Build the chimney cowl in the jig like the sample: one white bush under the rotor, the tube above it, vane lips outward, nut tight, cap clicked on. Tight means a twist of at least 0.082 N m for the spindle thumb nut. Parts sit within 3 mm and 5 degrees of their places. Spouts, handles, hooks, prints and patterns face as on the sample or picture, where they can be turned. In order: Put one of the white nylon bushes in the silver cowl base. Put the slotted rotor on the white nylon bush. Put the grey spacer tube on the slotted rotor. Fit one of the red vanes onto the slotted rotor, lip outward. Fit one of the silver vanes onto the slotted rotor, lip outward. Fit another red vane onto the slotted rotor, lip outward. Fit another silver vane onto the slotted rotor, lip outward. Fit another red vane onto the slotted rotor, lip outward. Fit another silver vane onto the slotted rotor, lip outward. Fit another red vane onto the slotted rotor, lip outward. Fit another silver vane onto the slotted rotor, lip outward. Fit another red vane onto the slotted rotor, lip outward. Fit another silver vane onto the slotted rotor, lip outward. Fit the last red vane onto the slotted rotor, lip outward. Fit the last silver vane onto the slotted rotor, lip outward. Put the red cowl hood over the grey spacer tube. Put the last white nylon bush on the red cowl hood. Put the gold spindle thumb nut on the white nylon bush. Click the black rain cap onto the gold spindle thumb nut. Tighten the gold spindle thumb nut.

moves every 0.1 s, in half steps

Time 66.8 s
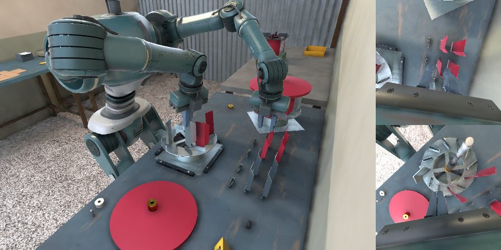C532 R493598408487598516582502557000e455521343 L560610412508598519585503447028e539526469

L503516499501496498500
hold
L500500500
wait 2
R499504497 L500510500
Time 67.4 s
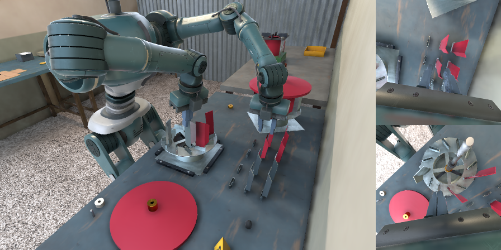C532 R493598408487598516582502557000e455521343 L560612412509598519586502448028e539528468

R499510497500502500500 L500520500
R499514497 L499530502
R500514500 L499534502
R500514500 L500530500e506530502
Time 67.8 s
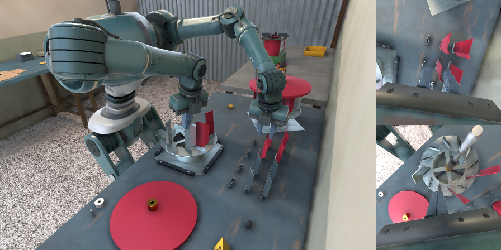C532 R493600407487598517583502556000e455522343 L560618412509598519586502448028e539531468

R500512500 L500524500e506528502
R500506500 Le502510501
R500502500
L498500499
